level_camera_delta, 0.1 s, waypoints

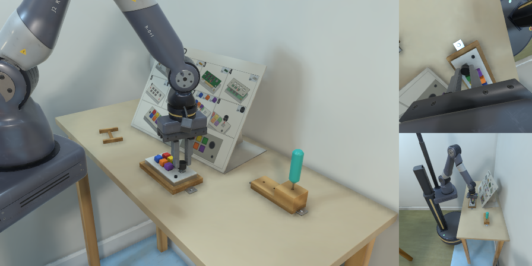R -38 451 786, -1 100 1, -90 -1 -43, 21. Camera 1308, 1 43 90, 100 -1 0

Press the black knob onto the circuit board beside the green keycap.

R500507500499500499491
